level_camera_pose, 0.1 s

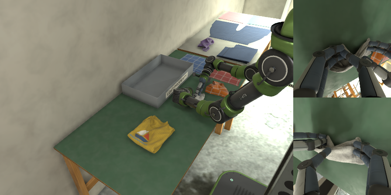R 307 967 1238, -37 87 -33, 36 46 81, 55, tips 0 -37 145, 12 36 147, -12 35 147. L 252 985 1171, 28 88 38, 52 -47 71, 0, tips 0 3 144, 12 -3 145, -12 1 145. Base. Camera 1004, -3 62 78, 100 4 0
R577742559463587467536546581055t500500500i500500500m500500500 L563746543528588538552453571000t500500500i500500500m500500500 B500500500

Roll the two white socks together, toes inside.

R577743560464588468537544582037t500512500i500487499m500489500 L563747543528588538552453571000t500490495i500506497m500507496
